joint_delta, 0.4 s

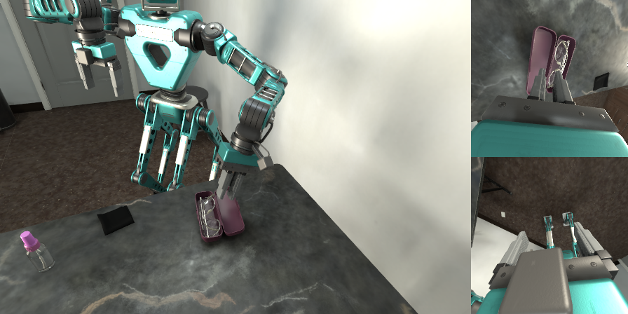R joints 106 3 -87 76 -75 98 -106, 441 52 221, 0 0 -100, 0 -100 0, 94. L joints 59 61 -44 67 79 -80 -144, 554 482 77, 34 -15 -93, 56 -76 33, 19. Torso joints 111. Camera 989 631 542, -76 -23 -61, -34 94 7

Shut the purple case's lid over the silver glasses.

L317607600523745618366500
